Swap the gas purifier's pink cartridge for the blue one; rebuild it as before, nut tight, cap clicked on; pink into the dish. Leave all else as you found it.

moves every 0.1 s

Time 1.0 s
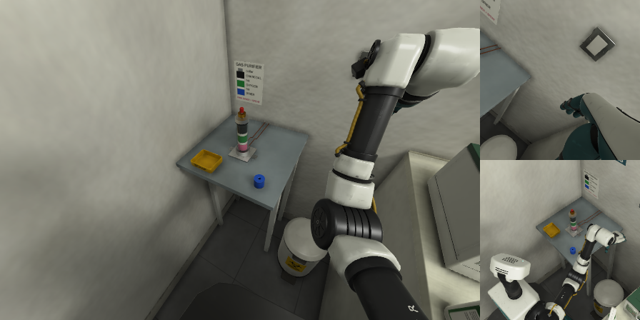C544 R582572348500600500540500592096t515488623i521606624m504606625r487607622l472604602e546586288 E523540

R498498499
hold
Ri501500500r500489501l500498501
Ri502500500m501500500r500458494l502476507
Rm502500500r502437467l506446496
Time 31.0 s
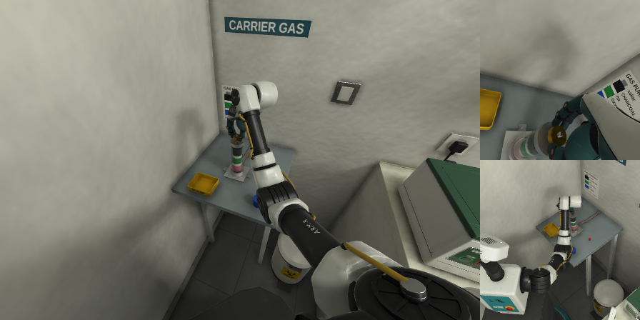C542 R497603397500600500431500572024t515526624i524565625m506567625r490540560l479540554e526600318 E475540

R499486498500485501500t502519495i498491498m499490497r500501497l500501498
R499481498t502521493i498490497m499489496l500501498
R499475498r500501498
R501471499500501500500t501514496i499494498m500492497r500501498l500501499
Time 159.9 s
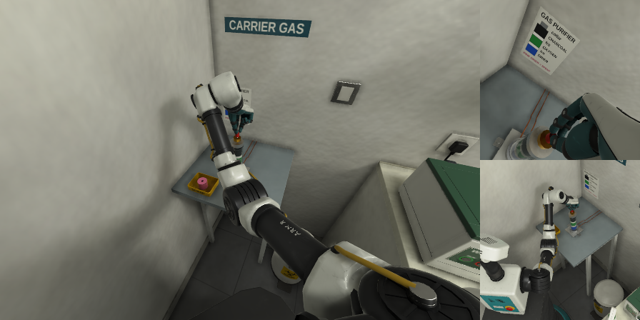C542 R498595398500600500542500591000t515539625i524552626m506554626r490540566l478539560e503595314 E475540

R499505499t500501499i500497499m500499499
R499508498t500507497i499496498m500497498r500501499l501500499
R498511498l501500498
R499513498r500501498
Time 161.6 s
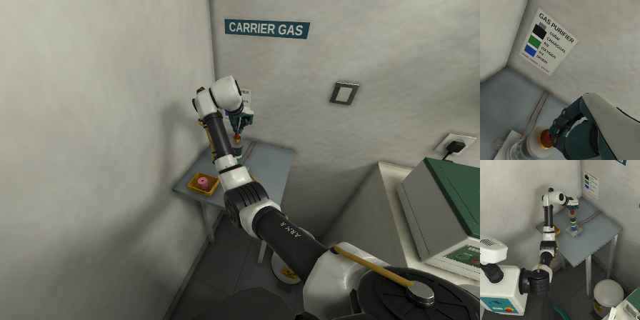C542 R498596400499600503542498591000t515541623i524551625m506552624r490541563l479539557e504597316 E475540

R498500500
R498494499
R498493499
Ri499497499r500500499
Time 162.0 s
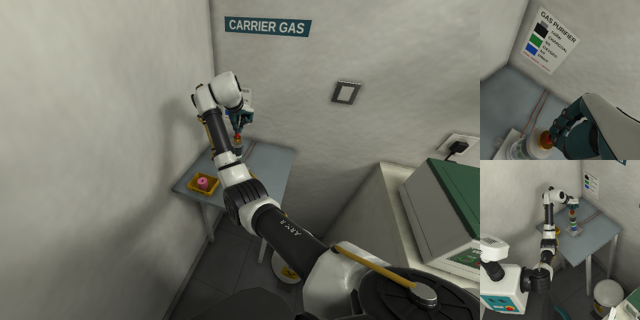C542 R498595398500600500542500591000t515542623i524550625m506552625r490541563l479539557e503595314 E475540

Rt501506498i499496499m500498499l500500499
Rt501507497m500497498
Rt501509497i499495498r500500499
R499501499t501510497i498494498m499496498
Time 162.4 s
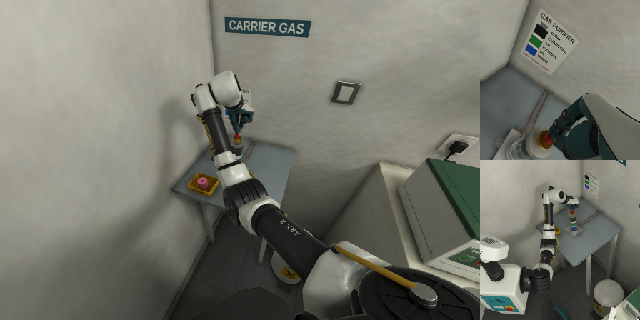C542 R498595398500600500542500591000t515543623i524550625m507551624r490541562l478539556e503595314 E475540

R499506499t501511496i498494497
R499510498t501508498i498495498m499497499r500500497l501501498
R500512498t501501500i500498499m500500501
R499517498t501504499i499497499m500499500r500501498
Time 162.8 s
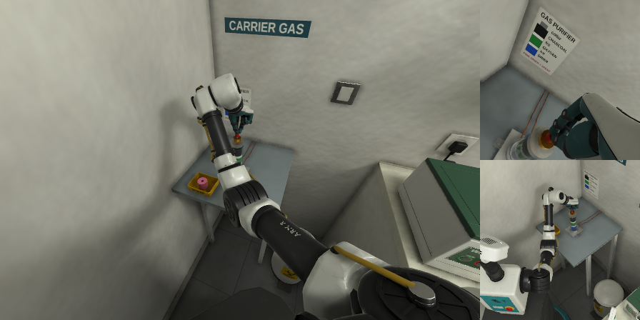C542 R498596398500600501542499591000t515543623i524550625m506551624r490541561l479540555e504596314 E475540

R499521499r500500501l500500501
R499525500r500500502
R499527500r500500502l500499502
R499529500
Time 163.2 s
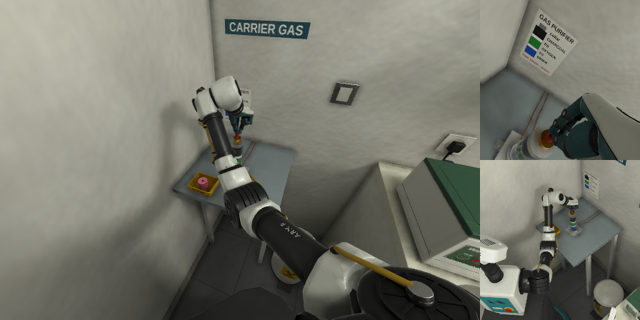C542 R498596400499600504542497591000t515544623i524551626m506552624r490541561l479540555e504597315 E475540

R499530501
hold
hold
hold
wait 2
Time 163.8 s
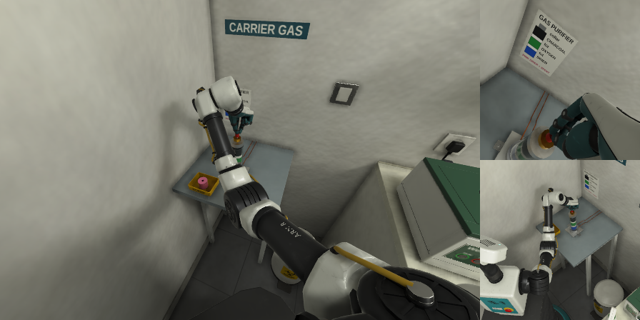C542 R498596400499600504542497591000t515544623i524551626m506552624r490541562l479539556e504597316 E475540

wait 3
R499513501t501502499i499498499m501500500r500500501l500500501
R499497501t500494501i500505500m501506501r500500502l500500502
R499494500t500485501i500513500m501513501
R499494498t500483501i501516500m500515501r500500502l500500502
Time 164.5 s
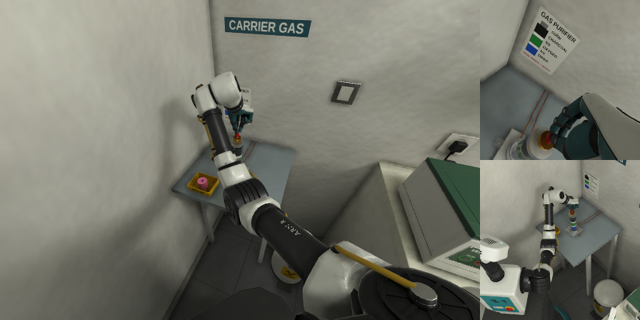C542 R498595398500600500542500591004t515538624i524556626m507558625r490541564l478539558e503595314 E475540

Ri500512500r500500502
hold
Rr500499501
hold
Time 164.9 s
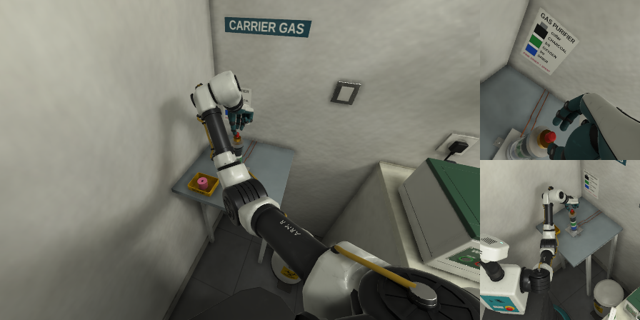C542 R498595398500600500542500591027t515526624i524568626m506567625r490541566l478539559e503595314 E475540

R499504500
R499508499
R499510497
R499509496
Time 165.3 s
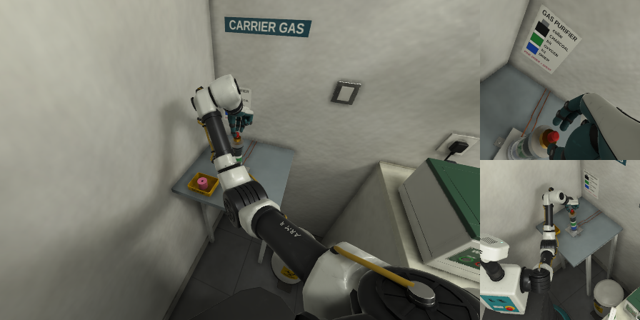C542 R498598398500600500542500591027t515525624i524568626m506568625r490540566l478539559e504596313 E475540

R499506497
hold
hold
Rt500505500i500494500m500495500
